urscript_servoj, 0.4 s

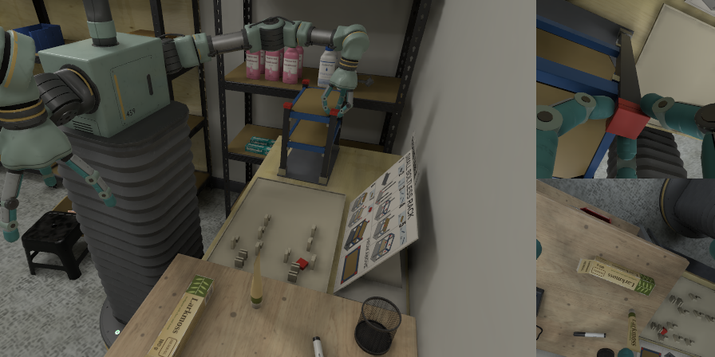R joints 138 82 -105 118 -134 155 64, 309 -438 418, 0 0 -100, 0 100 0, 142, tips 0 -82 147, 71 41 147, -71 41 147. L joints 104 39 -109 46 -110 118 -68, 596 410 312, -10 -8 -99, 83 -55 -4, 28, tips 0 23 146, 16 -10 145, -22 -12 146. Torso joints 499. Base. Camera 797 -715 781, -31 77 -57, 92 39 3
servoj([2.4122, 1.4390, -1.8335, 2.0652, -2.3355, 2.7048, 1.1180]) # right
rq_move(0) # right
set_thumb([0.000, -0.082, 0.147]) # right
set_index([0.071, 0.041, 0.147]) # right
set_middle([-0.071, 0.041, 0.147]) # right
servoj([1.8176, 0.6819, -1.9040, 0.7974, -1.9169, 2.0584, -1.1843]) # left
rq_move(204) # left
set_thumb([0.000, 0.023, 0.146]) # left
set_index([0.016, -0.010, 0.145]) # left
set_middle([-0.022, -0.012, 0.146]) # left
set_torso([0.499])
set_base([0.000, 0.000, 0.0000])

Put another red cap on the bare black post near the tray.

servoj([1.8196, 0.6918, -1.8992, 0.8317, -1.9162, 2.0573, -1.1596]) # left
rq_move(231) # left
set_thumb([0.000, 0.018, 0.144]) # left
set_index([0.015, -0.008, 0.144]) # left
set_middle([-0.016, -0.006, 0.144]) # left
set_base([0.000, 0.000, 0.0001])
